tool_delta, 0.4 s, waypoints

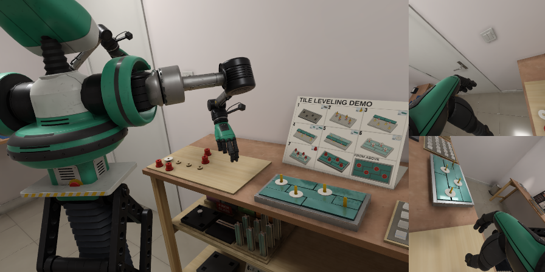R 50 457 1033, 3 100 -3, 15 -3 -99, 54, tips 15 12 124, 24 81 125, 6 81 125, -10 40 66, -22 39 60. L -380 117 1343, 0 100 0, -18 0 -98, 96, tips 15 12 123, 21 -106 124, 4 -106 125, -13 -107 122, -28 -104 102. Base. Camera 1412, -4 33 94, 99 13 0

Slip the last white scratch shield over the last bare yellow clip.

R409400495500497558499t500500500i500500500m500500500r500500500l500500500 L500500500 B500500500
